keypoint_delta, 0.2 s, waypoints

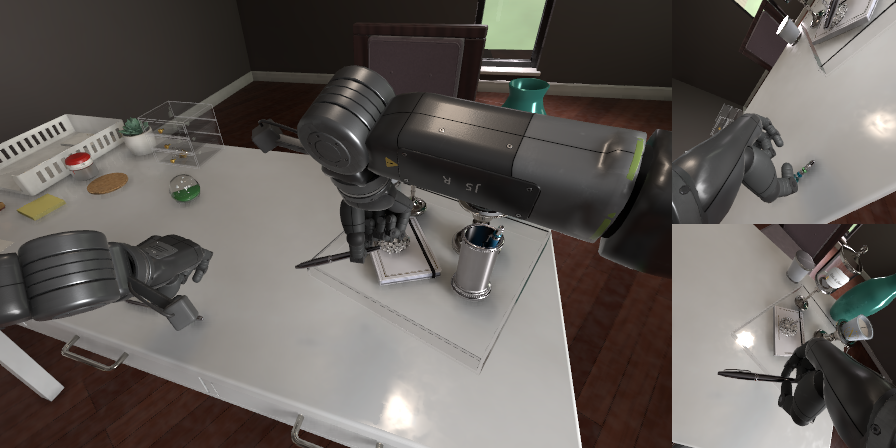R 10 348 349, -10 96 -26, 40 28 87, 0, tips 13 38 106, 19 53 108, 6 45 63, -11 43 56, -22 42 51. L -256 413 361, -22 96 19, -37 10 -92, 15, tips 17 -26 107, 17 -68 108, 7 -44 74, -10 -40 66, -21 -39 59. Camera 480, -4 63 77, 100 7 0

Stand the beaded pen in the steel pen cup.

R500482504539501498541500508t507522485i505480484m500500500r500500500l500501501 L497528505464487494458492487t500500500i500500500m500500500r500500500l500500501
